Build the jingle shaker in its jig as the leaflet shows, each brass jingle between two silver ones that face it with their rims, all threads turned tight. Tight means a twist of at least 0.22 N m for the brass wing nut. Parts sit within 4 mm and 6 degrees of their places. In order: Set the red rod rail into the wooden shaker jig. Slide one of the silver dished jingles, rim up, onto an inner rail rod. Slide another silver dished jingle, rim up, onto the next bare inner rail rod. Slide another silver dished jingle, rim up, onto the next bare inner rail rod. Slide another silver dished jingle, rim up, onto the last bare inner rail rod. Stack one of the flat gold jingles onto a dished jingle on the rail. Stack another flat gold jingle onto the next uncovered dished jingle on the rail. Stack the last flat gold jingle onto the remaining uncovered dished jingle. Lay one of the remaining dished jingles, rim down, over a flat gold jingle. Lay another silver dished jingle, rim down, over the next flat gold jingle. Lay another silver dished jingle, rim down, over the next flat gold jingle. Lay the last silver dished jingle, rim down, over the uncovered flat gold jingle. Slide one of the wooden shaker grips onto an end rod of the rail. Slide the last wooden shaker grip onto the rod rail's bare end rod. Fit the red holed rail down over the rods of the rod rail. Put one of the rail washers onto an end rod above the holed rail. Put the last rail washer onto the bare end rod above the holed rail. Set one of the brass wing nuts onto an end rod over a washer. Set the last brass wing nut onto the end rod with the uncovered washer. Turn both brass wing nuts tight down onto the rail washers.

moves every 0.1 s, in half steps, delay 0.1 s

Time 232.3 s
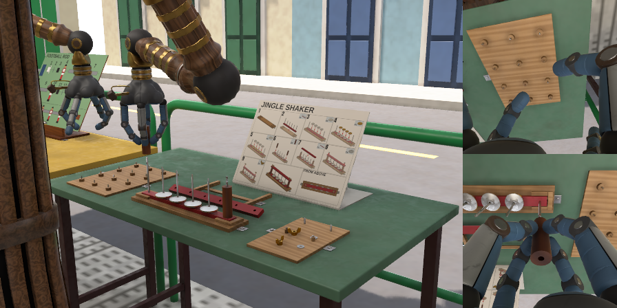C514 R435584638500600500494500600020t500482678i519500679m500522679r480500678e493533553 L377585690500600500401500512055t500538668i646500657m500463668r354500657e284468681

hold
hold
R502498497
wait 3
R500508496
R500516493503500499500r517503491
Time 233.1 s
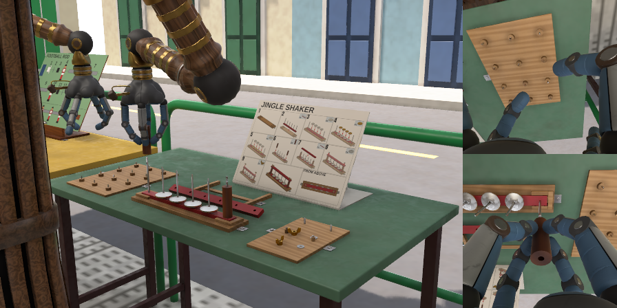C514 R436584638500600500494500600020t500482678i519500679m500522679r480500678e494533553 L377585690500600500401500512055t500538668i646500657m500463668r354500657e284468681

R500520493
R500524496
R502538497
R500554496
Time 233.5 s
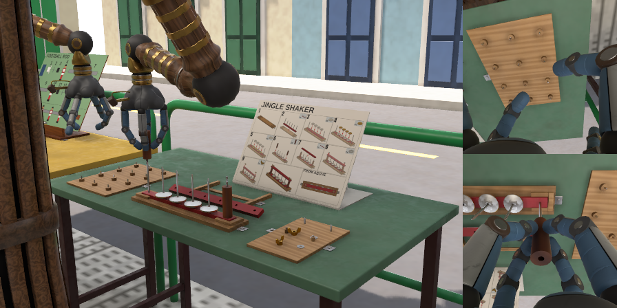C514 R436588637500600501494499600020t500482678i519500679m500522679r480500679e493534551 L377585690500600500401500512055t500538668i646500657m500463668r354500657e284468681

R499570497
R501580498e491508492
R499574497
R500560496
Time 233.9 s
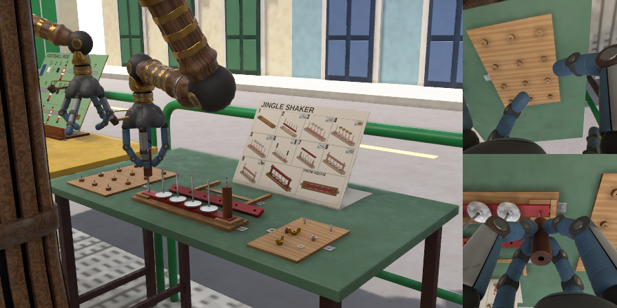C514 R436603637500600500494500600020t500482678i519500679m500522679r480500679e491536548 L377585690500600500401500512055t500538668i646500657m500463668r354500657e284468681

R502544497
R501528498
R499512497t500511495i482503491
R500502496m500479489
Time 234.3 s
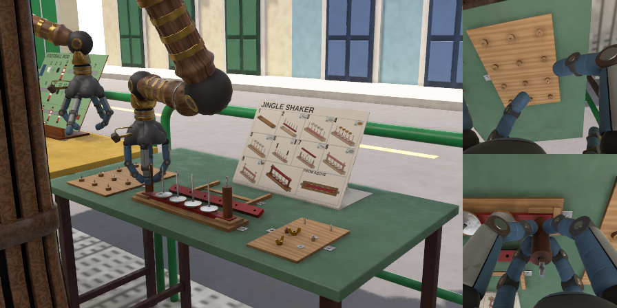C514 R436614637500600501494499600020t500482678i519500679m500522679r480500678e489537547 L377585690500600500401500512055t500538668i646500657m500463668r354500657e284468681

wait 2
Rt500508496i487501493m501483491r513502493
Rt500503499i495500498m500494498r505501498
Rt500499500i501500500m500501500r499500500
Rt500499500i501500500r499500500
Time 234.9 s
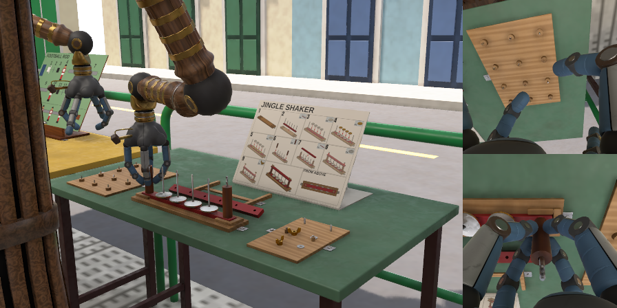C514 R436614637500600501494499600021t500482679i520500680m500523680r479500679e488537546 L377585690500600500401500512055t500538668i646500657m500463668r354500657e284468681

R499500497t500498499i502500499m500501499r498500499
Rt500498499i502500499m500502499r498500499
Rt500493500i506500500m500505500r495500500
Rt500489500i511500500m500510500r490500500
Rt500485500i514500500m500514500r485500500
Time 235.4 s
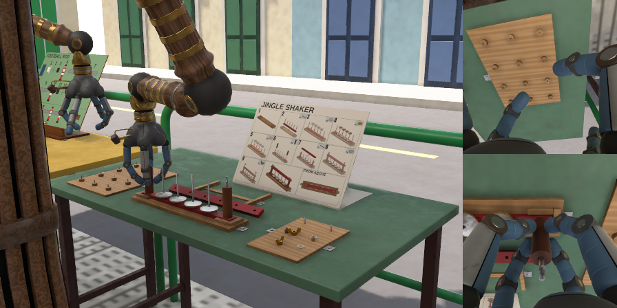C514 R436614637500600501494499600029t500478679i523500679m500526679r476500678e488537546 L377585690500600500401500512055t500538668i646500657m500463668r354500657e284469681

Rt500487500i513500500m500513500r487500500
Rm500507500
Rm500502500
R501496498
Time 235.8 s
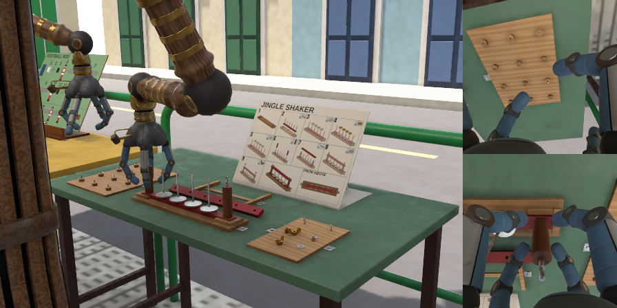C514 R436614637500600501494499600059t500462679i538500679m500540679r461500678e488537546 L377585690500600500401500512055t500538668i646500657m500463668r354500657e284468681

R501478498
R499458497
R499452497
R502454497500498500500e514490512
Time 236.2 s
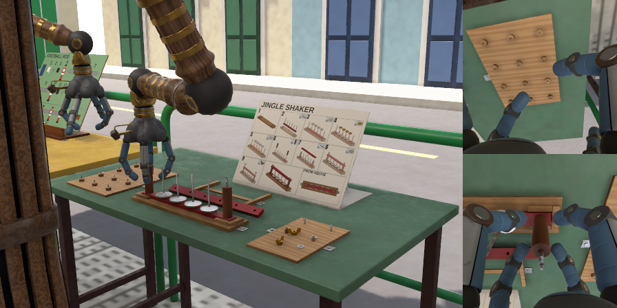C514 R436610637500600501494499600060t500461679i539500679m500540679r460500679e489537547 L377585690500600500401500512055t500538668i646500657m500463668r354500657e284468681

R509450496500492500500e523484513
R520446493500484500500
R541446489500464500500
R563448483498444499500
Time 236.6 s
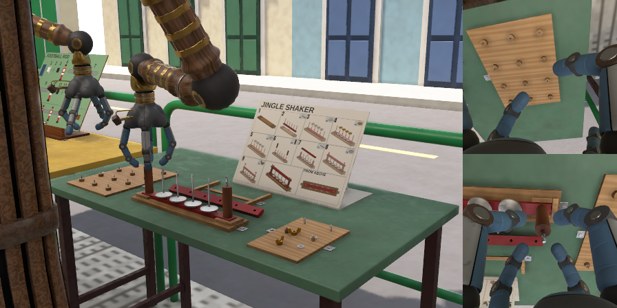C514 R438599637500600501488499599060t500461679i539500679m500540679r460500679e494534548 L377585690500600500401500512055t500538668i646500657m500463668r354500657e284468681

R573458482497436501500
R572470483497436501500
R557484484497448501500e563450499
R544496488500462500500e548460497
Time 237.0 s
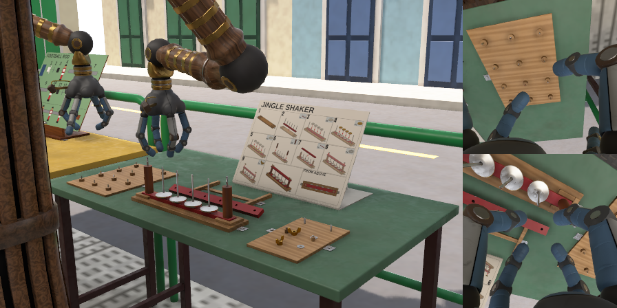C514 R452590634500600501446499584060t500461679i540500679m500540679r460500679e511524547 L378585690500600500401500512055t500538668i646500657m500463668r354500657e284468681

R546514487500458500500
R560530484498444499500
R573548482500436500500
R575562481500434500500
